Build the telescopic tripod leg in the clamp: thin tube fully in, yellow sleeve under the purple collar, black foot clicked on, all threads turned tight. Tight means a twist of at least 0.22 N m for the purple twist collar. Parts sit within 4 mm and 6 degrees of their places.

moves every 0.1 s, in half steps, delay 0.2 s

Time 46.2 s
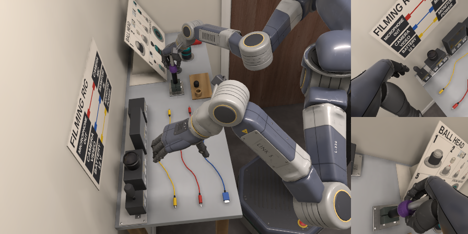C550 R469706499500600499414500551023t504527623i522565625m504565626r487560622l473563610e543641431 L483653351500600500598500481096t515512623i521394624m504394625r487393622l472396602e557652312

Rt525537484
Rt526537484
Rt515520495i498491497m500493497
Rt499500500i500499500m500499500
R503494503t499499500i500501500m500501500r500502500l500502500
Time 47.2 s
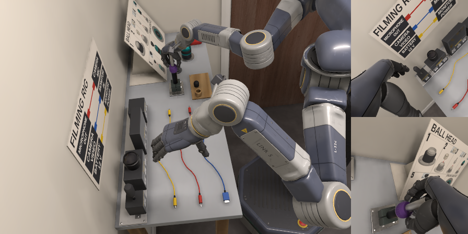C550 R469703500500600500420500560031t502522623i523568625m504568626r487564622l473567610e544639430 L483653351500600500598500481096t515512623i521394624m504394625r487393622l472396602e557652312

R502430500500482500500t507502501i499499500e491460504
R503414503500480500500t505502501i499499500e491446504
R518416501500480500500e498446501
R543436501498480500500t502501500
R566468498498480500500
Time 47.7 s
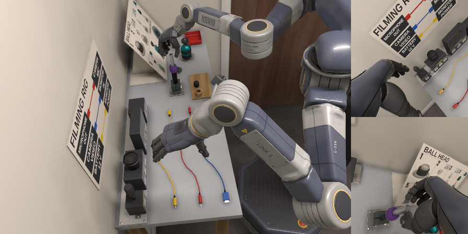C550 R470685500499600500411499545036t514521624i521572625m504572626r487572622l473575610e543630430 L483653351500600500598500481096t515512623i521394624m504394625r487393622l472396602e557652312

R581504498500480500500
R579538497500480500500e516510487
R566564498500480498500e506526493
R554580499500480498500e500544500 Le500500500
R543588501498480500500e494558507
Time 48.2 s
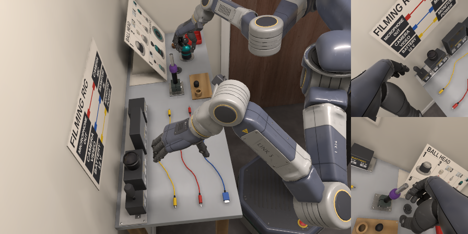C550 R486683498499600500404499529035t515522624i521572625m504572626r487572622l473575610e547625426 L483653351500600500598500481096t515512623i521394624m504394625r487393622l472396602e557652312

R537590501498482500500e496566509
R533590500500482500500e499566512
R527582501500480500500e499560514
R518566501500480500500
R510550501500480500500
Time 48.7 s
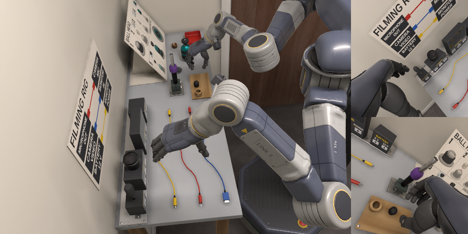C550 R498707498500600500401500511035t515522624i521572625m504572626r487572622l473575610e547641428 L483653351500600500598500481096t515512623i521394624m504394625r487393622l472396602e557652312

R506536501500480500500
R504524501498484500500
R504516501498488501500
R502508500500492502500
hold
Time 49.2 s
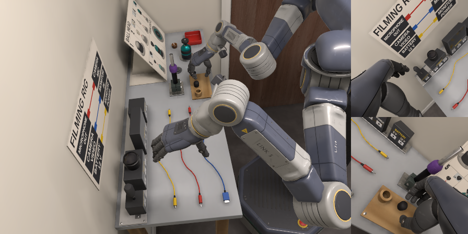C550 R500721498500600500400500491035t515522624i521572625m504572626r487572622l473575610e546653433 L483653351500600500598500481096t515512623i521394624m504394625r487393622l472396602e557652312

hold
hold
R492500506
R483500510
R479498511500500498500
R479498511e485492511
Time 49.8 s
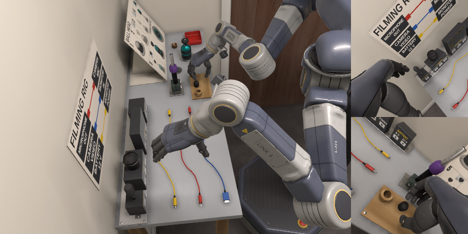C550 R499721498500600500401500489035t515522624i521572625m504572626r487572622l473575610e545654434 L483653351500600500598500481096t515512623i521394624m504394625r487393622l472396602e557652312

R485498509
R490498506
hold
hold
hold
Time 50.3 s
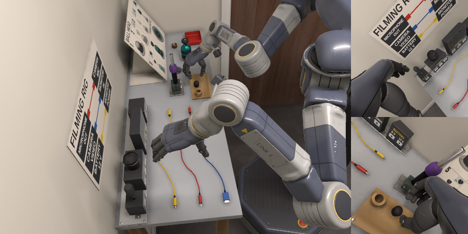C550 R494721500501600500401501489035t515522624i521572625m504572626r487572622l473575610e542653437 L483653351500600500598500481096t515512623i521394624m504394625r487393622l472396602e557652312

R502512500
R502524500
R503532503
R501536502
R502534500e500512506
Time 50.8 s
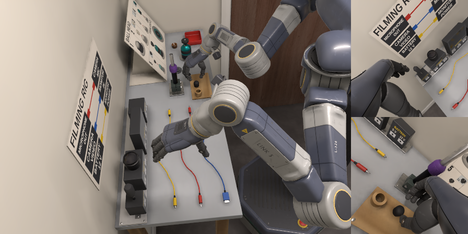C550 R494725500501600500401501489035t515522624i521572625m504572626r487572622l473575610e543655437 L483653351500600500598500481096t515512623i521394624m504394625r487393622l472396602e557652312

R504526501500502502500
R502516500
R501510502
hold
hold
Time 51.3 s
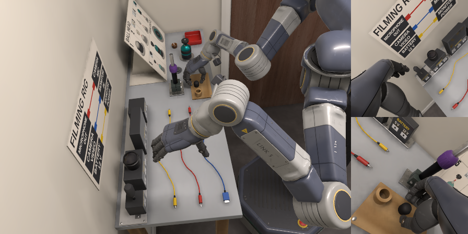C550 R494732500500600500401500490035t515522624i521572625m504572626r487572622l473575610e543658438 L483653351500600500598500481096t515512623i521394624m504394625r487393622l472396602e557652312

hold
Rt500504500i500495500m500494499r500495500l500497500
hold
Rt500504500i500495500m500494500r500495500l500497500
Rt500504500i500495500m500495500r500495500l500496500
Ri500495500m500495500r500495500l500495500
Rt500504500i500495500m500495500r500495500l500495500
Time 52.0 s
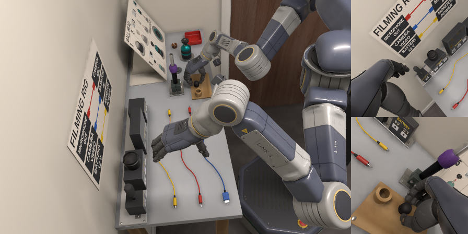C550 R494732500500600500401500490026t515525624i521567625m504567625r487568622l473572610e544659439 L483653351500600500598500481096t515512623i521394624m504394625r487393622l472396602e557652312

Rt500499500i500500499m500495500r500495500l500494499
Rm500495500r500495500l500494499
Rt501508498i500495499m500499499r500495500l500493500
Rt502521494i499488498m500497498
Rt502522494
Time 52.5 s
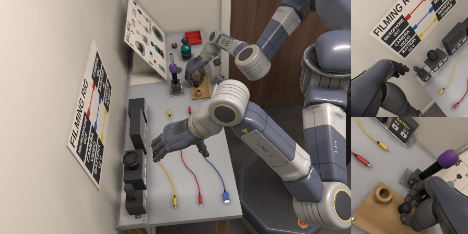C550 R494732500500600500401500490022t515525624i521564625m504560626r487560622l473563609e544659439 L483653351500600500598500481096t515512623i521394624m504394625r487393622l472396602e557652312

Rt502522493i499487496m501495498
R502498500t502524492i499484494m501493497
R502492500t503525491i499482494
R502478500t503526490i499482493
R503464503
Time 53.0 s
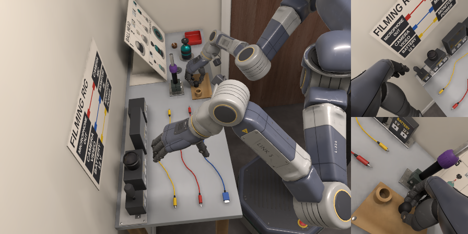C550 R494732500500600500401500490017t515530624i521564626m504561625r487557622l473559609e544659438 L483653351500600500598500481096t515512623i521394624m504394625r487393622l472396602e557652312

R503448503t503526490e491474494
R500430500t504527490i499481493m500492497e487460493
R494416500e488456491
R487404501t504528489i499480492m500492496e487452493
R484400500t504530488i499479492m501491496e487448495
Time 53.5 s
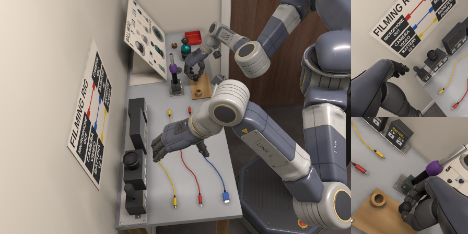C550 R494720500500600500401500490017t515530624i521564626m504561625r487557622l473559609e542653436 L483653351500600500598500481096t515512623i521394624m504394625r487393622l472396602e557652312

R481398501e486446499
R479398501500498500500e485446502
R477398500e486446505
R465408499e488456507
R445426498e484462515
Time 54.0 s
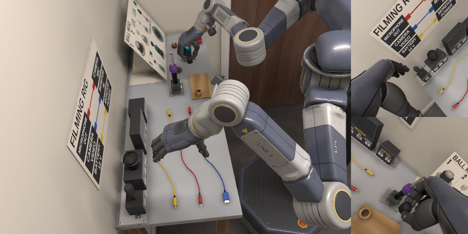C550 R488693500500600500401500489017t515530624i520564626m504560625r487557622l473559609e539638435 L483653351500600500598500481096t515512623i521394624m504394625r487393622l472396602e557652312

R435456498e482478520
R438488499e485494519
R455510499
R475518500
R489514501
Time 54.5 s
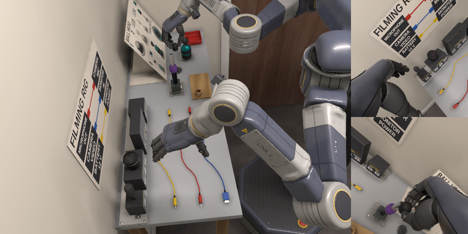C550 R473676499500600500401500489017t515530624i520564626m504560625r487557622l473559609e535630439 L483653351500600500598500481096t515512623i521394624m504394625r487393622l472396602e557651312

R498510500
R502506500
Rt503530488i500478492m501492497
hold
hold
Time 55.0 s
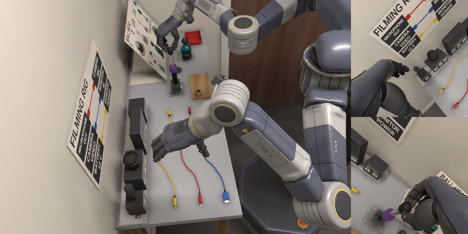C550 R469680499500600500401500489017t515530624i520564626m504560625r487557622l473559609e534632440 L483653351500600500598500481096t515512623i521394624m504394625r487393622l472396602e557652312

R503500503
R503504503
R503506503
R503504503
R503504503
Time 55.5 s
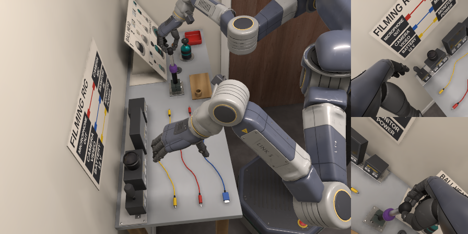C550 R469680499500600500401500489017t514531624i521564626m504561626r487557622l473559609e534632440 L483653351500600500598500481096t515512623i521394624m504394625r487393622l472396602e557652312

R501506502
R502508500
R504510501
hold
R501502502
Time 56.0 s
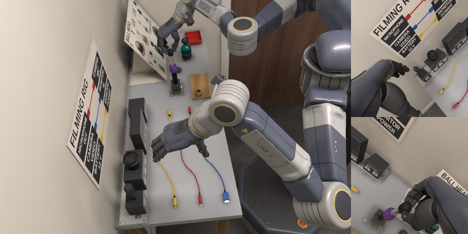C550 R469683499500600500401500489017t514531624i521564626m504561626r487557622l473559609e534633440 L483653351500600500598500481096t515512623i521394624m504394625r487393622l472396602e557652312

hold
Rt504529489i499477491m500491496
hold
R504502501
R504506501
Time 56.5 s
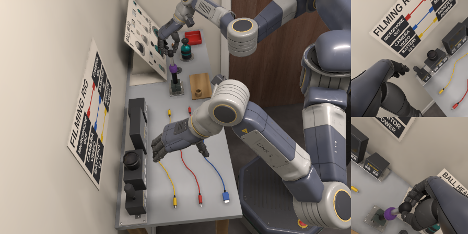C550 R469684499500600500401500489017t514531624i520564626m504561625r487557622l473559609e534634440 L483653351500600500598500481096t515512623i521394624m504394625r487393622l472396602e557652312

R502508500
R501508502
R503510503
R503512503
R502516500
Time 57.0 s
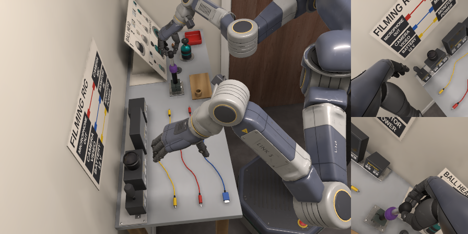C550 R469685499500600500401500489017t515530624i519564626m503560625r487557622l473559609e534635440 L483653351500600500598500481096t515512623i521394624m504394625r487393622l472396602e557652312

R501520502t503529488i501477490m501493497
R503522503e500504500
R500500502500500500500
R501500502t504531487i500481494m501493497
hold
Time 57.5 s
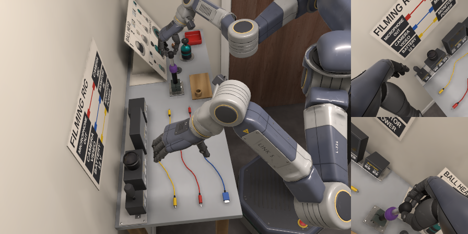C550 R469686499499600500401499489016t515530624i520563625m504560625r487557622l473559609e534635441 L483653351500600500598500481096t515512623i521394624m504394625r487393622l472396602e557652312

hold
hold
hold
hold
R502502500500500498500t504529489i498481493
Rt502515495i499491497m500496498
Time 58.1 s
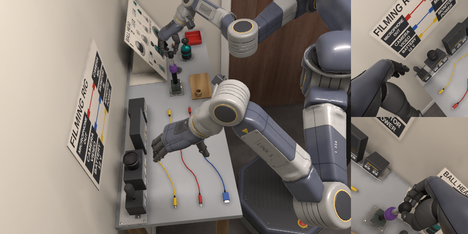C550 R469686499499600500401499489016t515530624i522563626m504560625r487557622l473559609e534635440 L483653351500600500598500481096t515512623i521394624m504394625r487393622l472396602e557652312

R502500500t500499500i501500500m500501500
R504498501t500499500i501502500m500502500r500502500l500502500
R504494501t500498500i500503500m500503500r500504500l500504500
R502484500t500497500i500504500m500504500r500505500l500505500
R502474500t500492500i500508500m500509500r500510500l500512500
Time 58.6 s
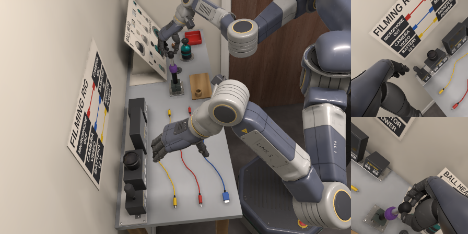C550 R469685499500600500401500489021t514528624i522565626m504562625r487557622l473560609e534635440 L483653351500600500598500481096t515512623i521394624m504394625r487393622l472396602e557652312

R504462501t501489500i499510499m500512500r500513500l500512500
R508450500t501492500m500510500l500512500
R525446490r500509500l500508500
R542446480i500501500
R558458473
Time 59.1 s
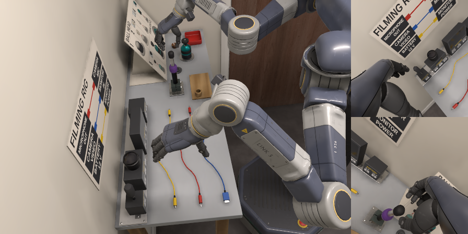C550 R471676499499600501401499489043t515518624i521576625m504575625r487572622l473575610e534632440 L483653351500600500598500481096t515512623i521394624m504394625r487393622l472396602e557652312

R567470470e535486461
R561480472r500501500e535488468
R547486479e527490476
R532492487
R520494493
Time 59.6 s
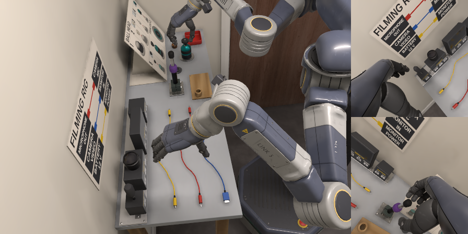C550 R484667491499600501401499489045t515517624i521577625m504576625r487576622l473578610e542627430 L483653351500600500598500481096t515512623i521394624m504394625r487393622l472396602e557652312

R513498497
hold
hold
hold
hold
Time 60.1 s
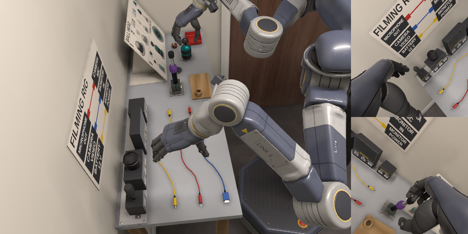C550 R489665489499600501401499489045t515517624i521577625m504576625r487577622l473578610e546627427 L483653351500600500598500481096t515512623i521394624m504394625r487393622l472396602e557652312

hold
hold
hold
hold
hold
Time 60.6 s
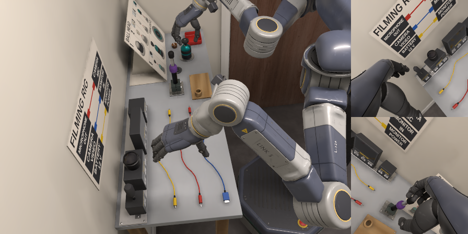C550 R489665489500600500401500489045t515517624i521577625m504576625r487577622l473578610e546627427 L483653351500600500598500481096t515512623i521394624m504394625r487393622l472396602e557652312

done
